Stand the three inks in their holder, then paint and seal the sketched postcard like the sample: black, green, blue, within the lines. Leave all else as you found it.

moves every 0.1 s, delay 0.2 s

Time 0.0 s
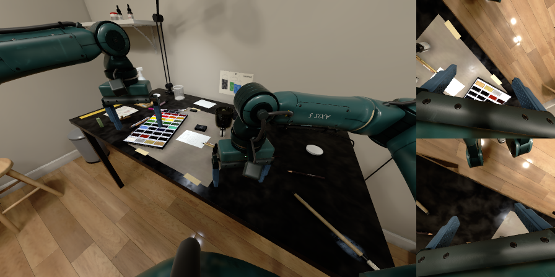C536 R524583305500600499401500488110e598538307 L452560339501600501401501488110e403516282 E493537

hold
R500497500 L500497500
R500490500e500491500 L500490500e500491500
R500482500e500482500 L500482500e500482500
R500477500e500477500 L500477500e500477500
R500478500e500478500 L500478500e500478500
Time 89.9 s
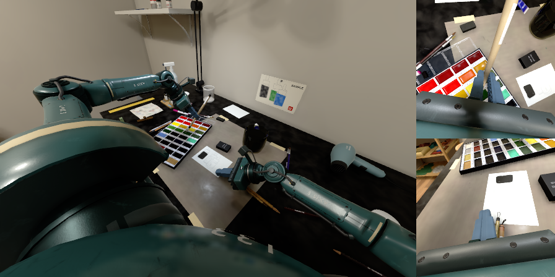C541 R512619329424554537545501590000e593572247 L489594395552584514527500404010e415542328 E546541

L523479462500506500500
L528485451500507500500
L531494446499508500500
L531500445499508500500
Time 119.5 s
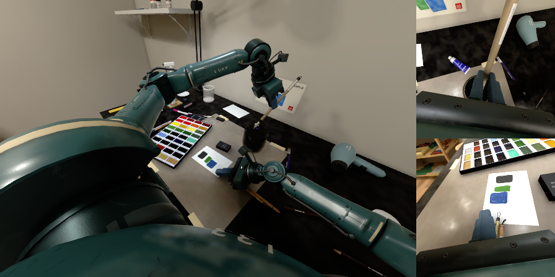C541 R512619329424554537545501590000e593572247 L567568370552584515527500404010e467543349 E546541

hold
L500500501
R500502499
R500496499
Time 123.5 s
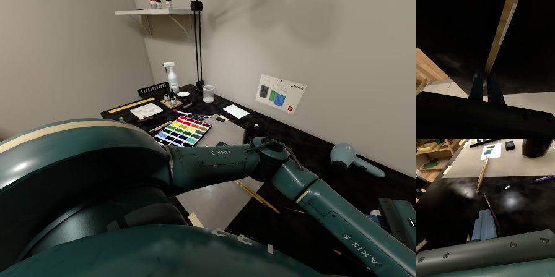C541 R591605285424554537545501589000e624561190 L583618218508592462597501522010e536565301 E546541

hold
hold
hold
L500500500500500500516
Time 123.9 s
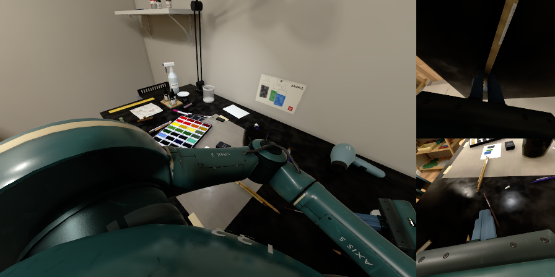C541 R591605285424554537545501589000e624561190 L583620218508592462597501522010e536567301 E546541

hold
hold
hold
L500496500
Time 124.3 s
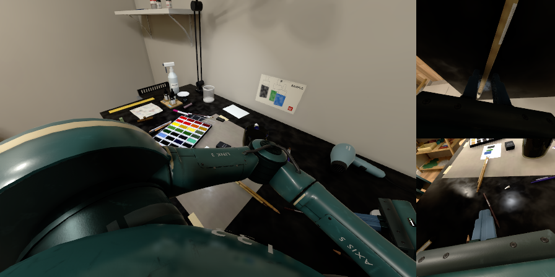C541 R591605285424554537545501589000e624561190 L583620218508592462597501522026e536567301 E546541

L500489500
L499475502500500500514
L498460505
L495454517502500500500
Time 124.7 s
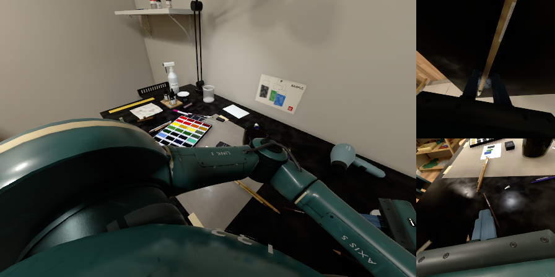C541 R591605285424554537545501589000e624561190 L583615218508592462597501522027e536564302 E546541

L489458534504500501500
L482465548505500502500
L477470555506500502500
L472475555506500501500
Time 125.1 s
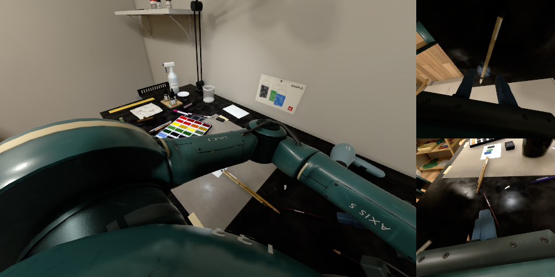C541 R591605285424554537545501589000e624562191 L579599228508594466597500522040e535557308 E546541

L468478556507500502500
L466481555507500502500
L464483556507500502500
L462485555507500502500
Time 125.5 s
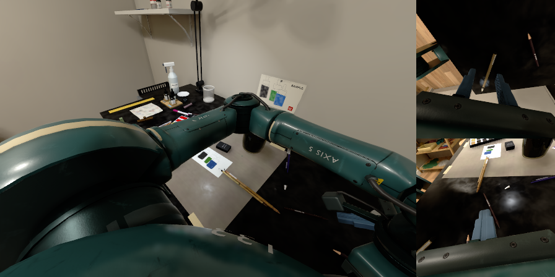C541 R591605285424554537545501589000e624561190 L568589251506596474597500523040e524549325 E546541

L461487554506500502500
L460488553506500502500
L459489553507500503500
L458491552507500503500
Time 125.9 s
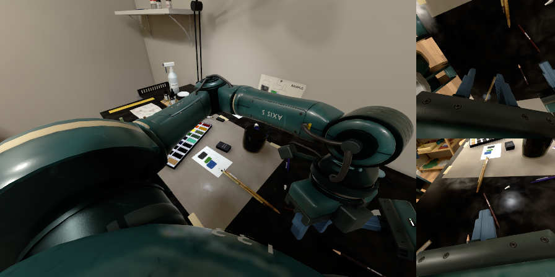C541 R591605285424554537545501589000e624561190 L552582273505598483597500523040e506544339 E546541

L457492552507500502500
L456494551507500502500
L456494551507500502500
L455495551507500502500
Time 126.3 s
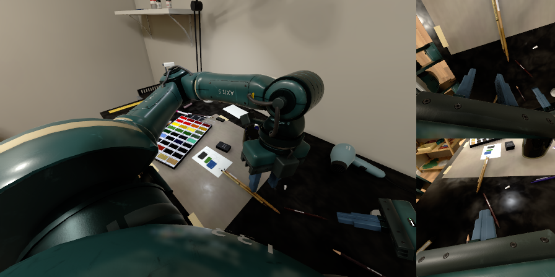C541 R591605285424554537545501589000e624561190 L532578297502600494597500523040e475540349 E546541

L454495551507500502500
L453497549507500503500
L453498549507500503500
L452498549507500502500
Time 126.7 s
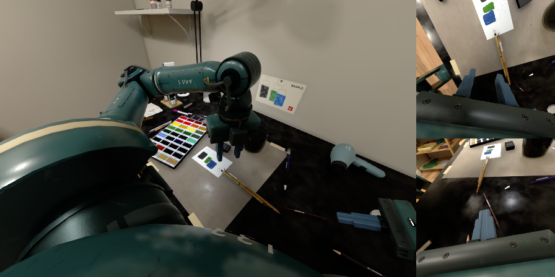C541 R591605285424554537545501589000e624562190 L516576315500600502597499523040e454540348 E546541

L452498549506500502500
L451499549507499502500
L452500548507499502500
L452501546507500502500
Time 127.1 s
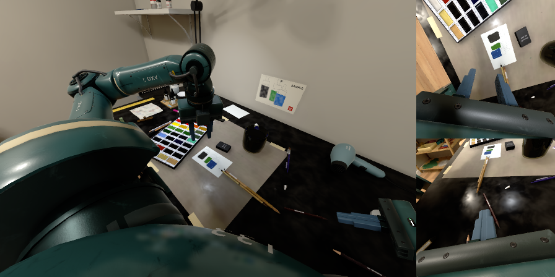C541 R591605285424554537545501589000e624562190 L495575335498599511597500523040e427541337 E546541

L450502547507500502500e463499464
L449503546507500502500e470501466
L450503545507500502500e476502470
L450504545507500502500
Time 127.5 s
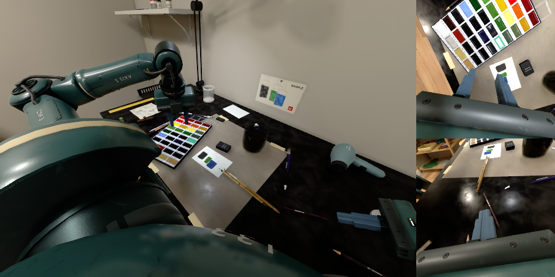C541 R591605285424554537545501589000e624561190 L473575356495598521597500524040e407540319 E546541

L449505545508500501500
L448506543508499502500
L449507542507499502500
L448509542507500502500e493501487
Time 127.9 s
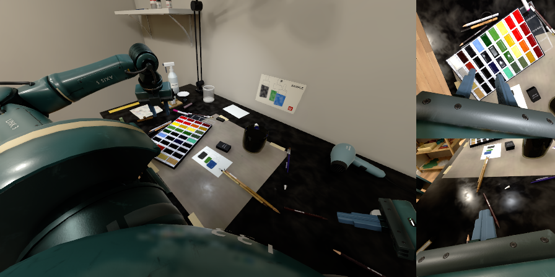C541 R591605285424554537545501589000e624561190 L454577371493595529597500524040e401540310 E546541

L447510542507500501500e495503490
L446511540507500501500e496502492
L447513538507500502500e498501496
L446515536507500502500e499502498
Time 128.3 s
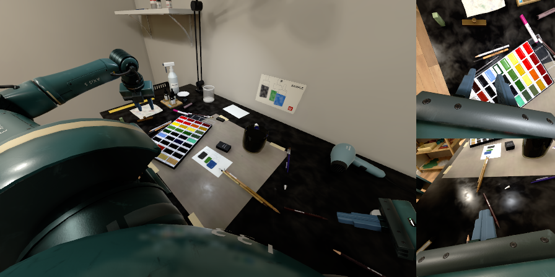C541 R591605285424554537545501589000e624561190 L432581388491592537597499524040e398540304 E546541

L446517534507500502500e501503503
L445520532507499501500e502504505
L445523529507499501500e503504507
L447527523507500501500e502505506
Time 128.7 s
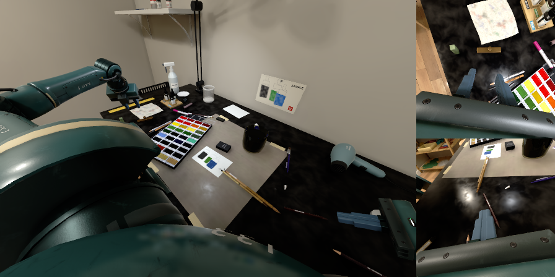C541 R591605285424554537545501589000e624561190 L406588403489588546597499525040e398541304 E546541

L452528516506500502500e502506506
Re501497501 L461525510505500501500e503508505
L474519506504500501500
L487511504
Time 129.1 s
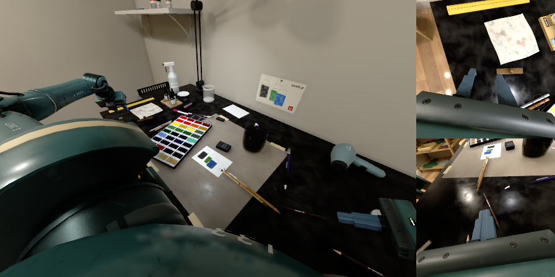C541 R591605285424554537545501589000e624561190 L388597410487584552597499525040e399542306 E546541

hold
hold
hold
hold
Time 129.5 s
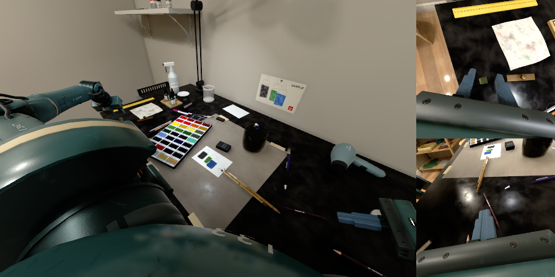C541 R591605285424554537545501589000e624560191 L382601411487583555597499525040e399544307 E546541

hold
hold
hold
hold
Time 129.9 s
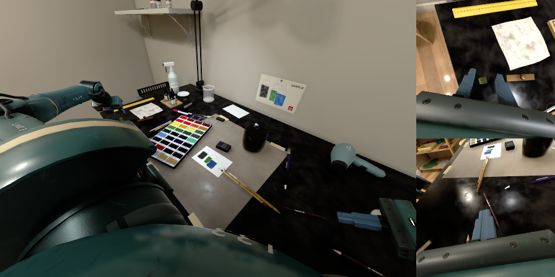C541 R591605285424554537545501589000e624560191 L382601411487583555597499525040e399544307 E546541

L501503499500495500500
L501507499500489500500
L500512499500481500500
L499516499500475500500
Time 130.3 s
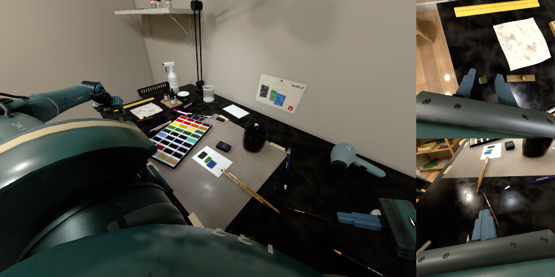C541 R591605285424554537545501589000e624560191 L383603411483583554595499532040e399544307 E546541

L499517498500476500500
L500515498500482500500
L499513499500489500500
L500511499500495500460
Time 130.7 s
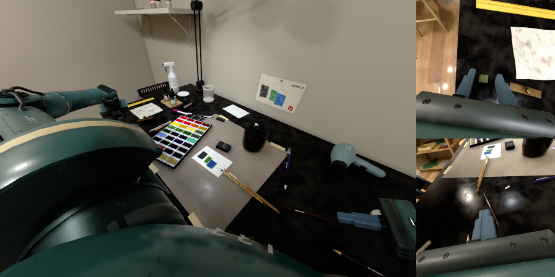C541 R591605285424554537545501589000e624560190 L382609410467583546581499559040e402542313 E546541

L500507500
hold
hold
hold
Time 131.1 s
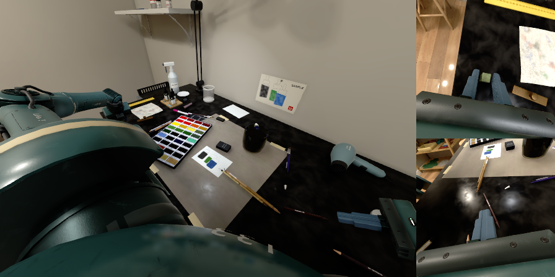C541 R591605285424554537545501589000e624560191 L382612410465583544578499563022e403542314 E546541

hold
hold
hold
R500497504501502501500 L501492500
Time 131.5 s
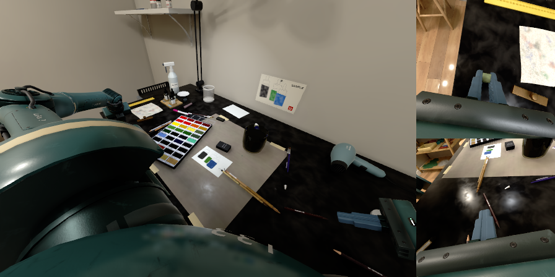C541 R591605285424554537545501589000e624560191 L382612410465583544578500563014e403542314 E546541

R499493510502506502500 L503483499500500499500
R498487519504511503500 L516474495498501497500e493500491
R498482526505515505500 L531469491496503495500e492502488
R499479530506517505500 L548469487494504494500
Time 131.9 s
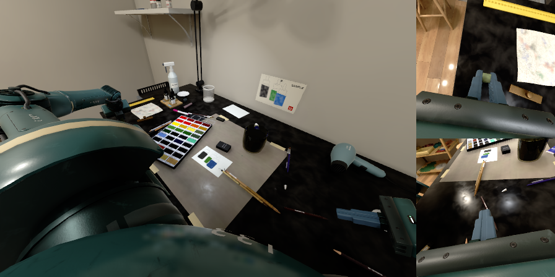C541 R591602289426551545552500586000e624561190 L385606409467584544578499562014e402542312 E546541

R499479529507517505500 L558474483493505492500
R499484523506514504500 L564479481492505491500
R499490514504509503500 L565481480491505491500
R500495506 L566483480491506491500e505501509
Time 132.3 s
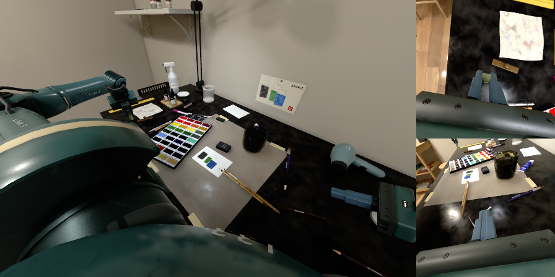C541 R590595300436541564570498572000e624561190 L407595403479590538582495557014e400542309 E546541

L567485480491506491500e507504512
L567488480491506491500
R500500500 L569489479490506491500
L567491479490505491500
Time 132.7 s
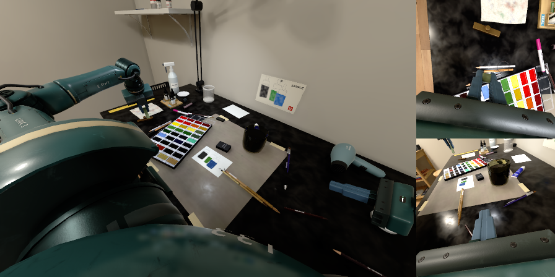C541 R590593302437540567572497569000e624561190 L434588395493596528586492551014e403542313 E546541

L567492479490505491500
L567493479490506491500
L567494479490506491500
L566495479490505492500
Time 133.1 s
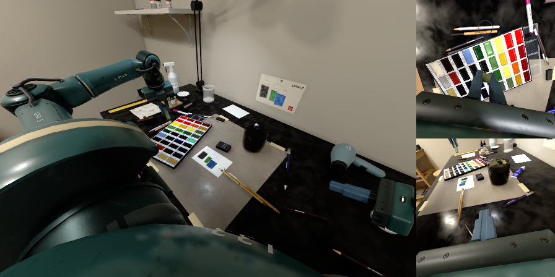C541 R590593302437540567572497569000e624561190 L462585386507599514588488546014e409542322 E546541

L567496479490505492500
L566497479490506492500
L566498479490506492500
Re500500501 L566499479490505492500e535498523
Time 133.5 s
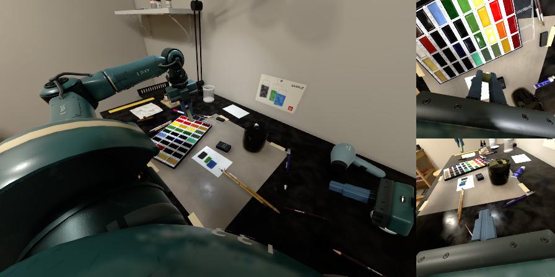C541 R590593302437540567572497569000e624561190 L486583379517599501590484541014e417542330 E546541

L566500479490505492500e537497521
L566500479490506492500
L565502479489506493500
L565503479489505493500
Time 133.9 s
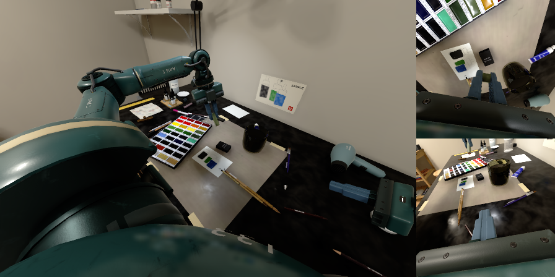C541 R590593302437540567572497569000e624561190 L517583369528595483591479536014e436541342 E546541

L566504478490505493500
L565505479490505493500
L564506479490505494500
L564508479489505494500
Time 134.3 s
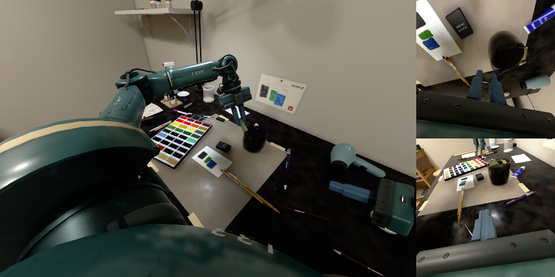C541 R590593302437540567572497569000e624561190 L541584362534589469592476532014e451543347 E546541

L564509479489505494500
L559510481490505494500
L552510483492504494500
L539509487494503496500
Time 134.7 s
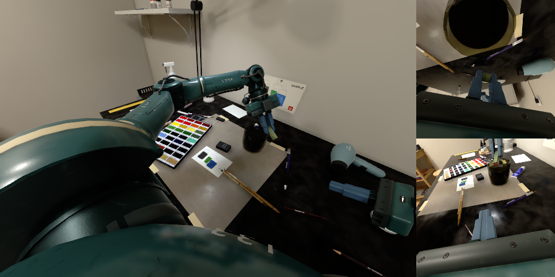C541 R590593302437540567572497569000e624561190 L567587353538579452592474529014e475548348 E546541

L524506493496502498500
L511502497
hold
hold
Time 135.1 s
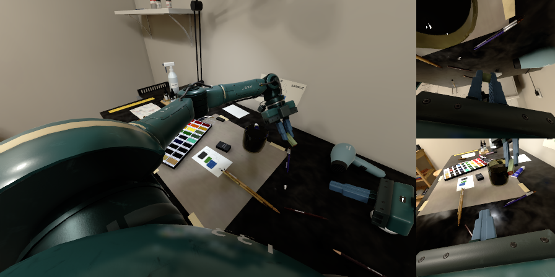C541 R590593302437540567572497569000e624561190 L582590348539573444592472527014e494552344 E546541

hold
hold
hold
L499500501
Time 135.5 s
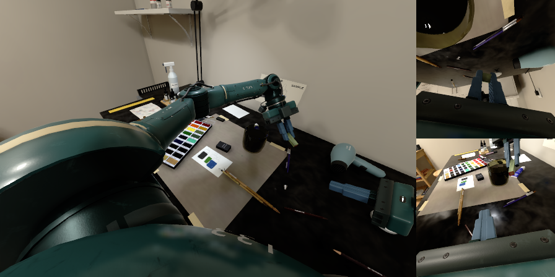C541 R590593302437540567572497569000e624561190 L582590348539573444592472528014e493552344 E546541

hold
hold
hold
R508501499497503497540
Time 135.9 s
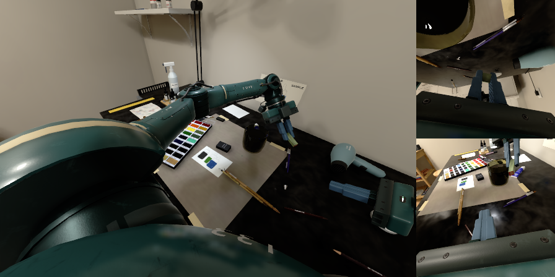C541 R590593302437540567572497569000e624561190 L582590348539573444592472528014e493552344 E546541

R518503496492506494540
R535506491484512489540
R550510485477516485540
R562512481472520483540
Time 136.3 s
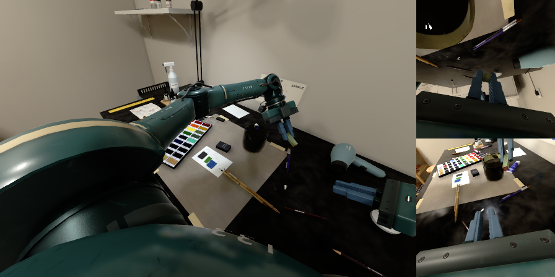C541 R595594301444548567576498565017e625558189 L582590348539573444592472528014e493552344 E546541

R568515479468522484540e501457512
R565516479468521487540e499465522 Le499497500
R557516480470519489535
R541514484477514493500 L500499500
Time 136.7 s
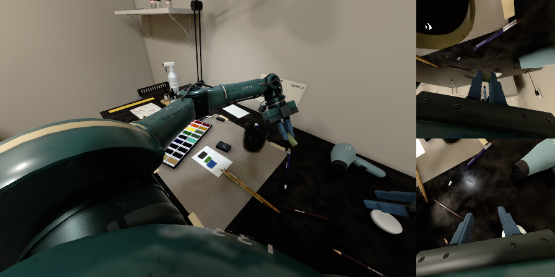C541 R624600292479586547592501539058e626538192 L582590348539573444592472528014e493551344 E546541

R525511490486508496500
R511506496493504498500
R503502499
hold
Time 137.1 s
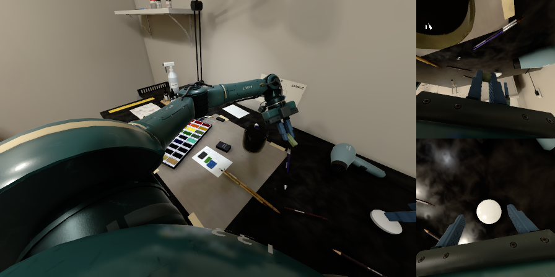C541 R637605287492596528597501525084e626535200 L582591348539573444592472528014e493551344 E546541

hold
hold
hold
hold
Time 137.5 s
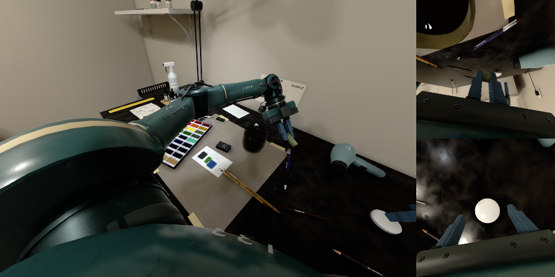C541 R637605287492596528597501524084e626535200 L582591348539573444592472528014e493551344 E546541

R499501500
hold
hold
hold
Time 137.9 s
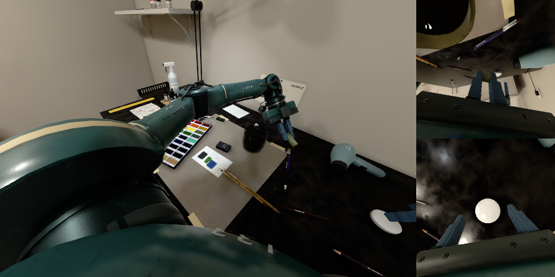C541 R636605288492596528597501525084e626535200 L582591348539573444592472528014e493551344 E546541

R500504500
R501510500
R501519499
R501524500
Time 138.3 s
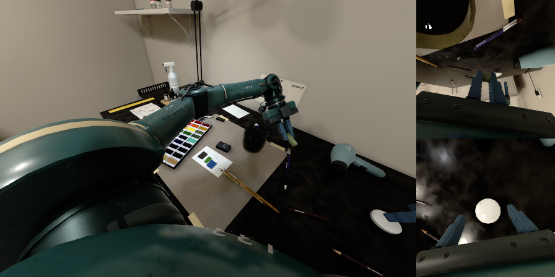C541 R636606287492596528597501525084e626535200 L582590348539573444592472528014e493551344 E546541

R500523500
R500517500
R500513500
R500510500
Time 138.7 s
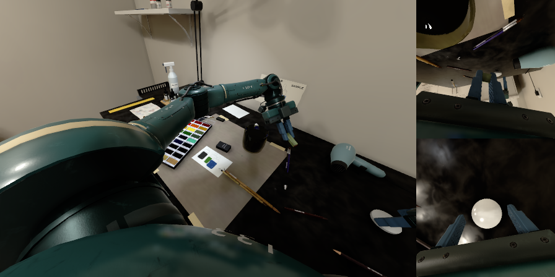C541 R637616287492596528597501525084e626540202 L582591348539573444592472528014e493551344 E546541

R500506500
hold
R500500500
R500500500500500500474
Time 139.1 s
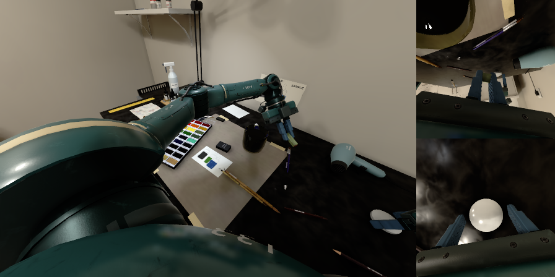C541 R637618287492596528597501525084e626541202 L582591348539573444592472528014e493551344 E546541

hold
hold
hold
hold
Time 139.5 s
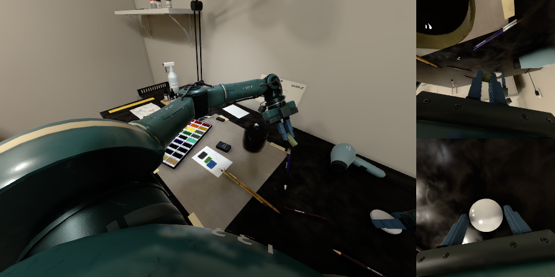C541 R637618287492596528597501525065e626541202 L582591348539573444592472528014e493551344 E546541

hold
hold
R500500500500500500490
hold
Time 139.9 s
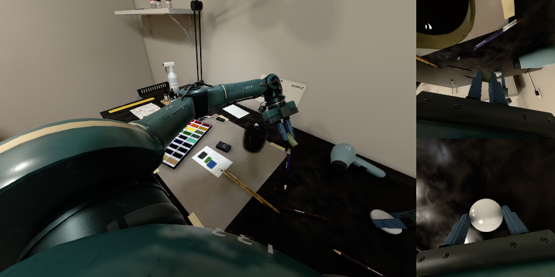C541 R637618287492596528597501525065e626541202 L582591348539573444592472528014e493551344 E546541

hold
hold
hold
R500494500 L504500494503505501500
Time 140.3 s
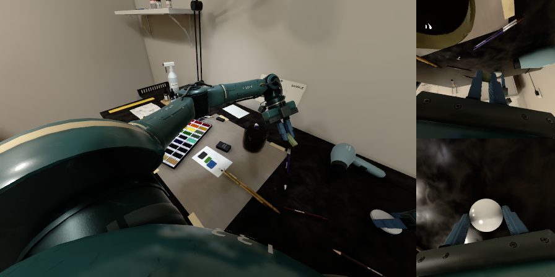C541 R637618287492596528597501525065e626541202 L582591348539573444592472528014e493551344 E546541

R499487498 L509501487507511502500
R497478491500504500500 L519503474514520504500
R494472481500508500500 L526505465521528504500
R490470467500513500500e500477461 L533505458526535502500
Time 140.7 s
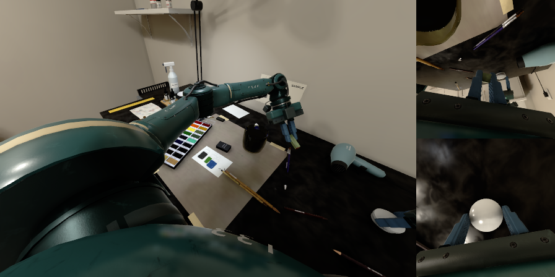C541 R636615287492596528597501524065e626540201 L584591345532578446595472516014e497550343 E546541

R486474456500517500500 L535504458527537499500
R483479450500519500500 L537505457527537495500
R483485448499520501500 L540506457527537491500
R485491452499518501500 L542506457525537487500
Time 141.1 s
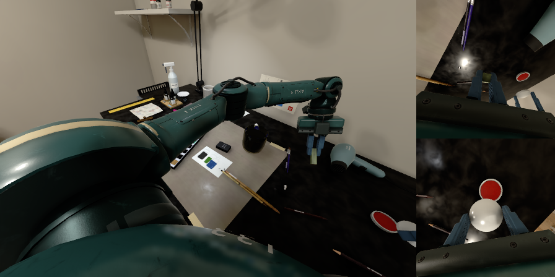C541 R632604272499596529600500504065e626532186 L598593328508594467589478460014e517543331 E546541

R487495458500516501500 L543506456523538484500
R490498470500512500500 L544506455520538481500
R493499481499507500500 L545507454517538478500
R497499492499503500500 L546509453513537476500
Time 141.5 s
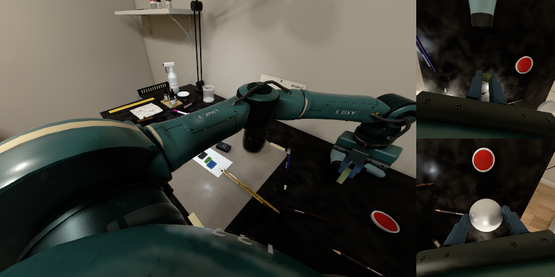C541 R626600252506596529598501478064e621533163 L618596308520598498544489411014e531540317 E546541

L544511453510536475500
L535514461506529479500
L524518473502520484500
L513519486500510491500
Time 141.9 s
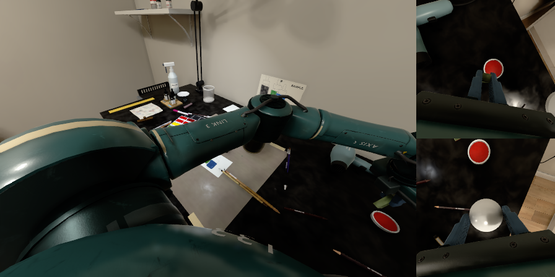C541 R625600250507596528597500475064e620533161 L635601290550587496494499400014e535546311 E546541

L505518495
L501511500
hold
hold
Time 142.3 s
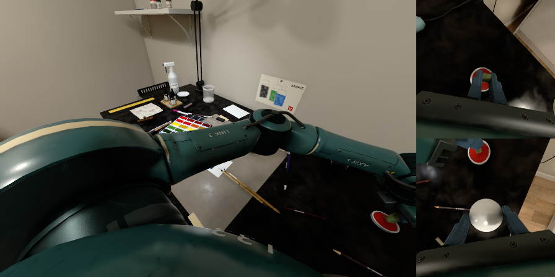C541 R625600250507596528597500475064e620533161 L639607286556583491485500401014e535551309 E546541

hold
hold
hold
hold
